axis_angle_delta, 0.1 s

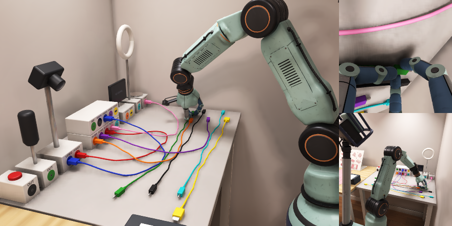R 439 -294 11, -1 -54 -84, -2 -84 54, 11, tips 0 -6 131, 15 8 147, -15 8 146. Base. Camera 149 843 446, 30 -89 -35, -95 -32 -2

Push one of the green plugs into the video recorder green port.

position: 0.0 -0.1 -0.1; gripper: 0.0; thumb: 0.0 0.0 0.0; index: -1.8 -0.9 -0.9; middle: 1.7 -1.0 -0.8
base: 0.0 0.0 0.0
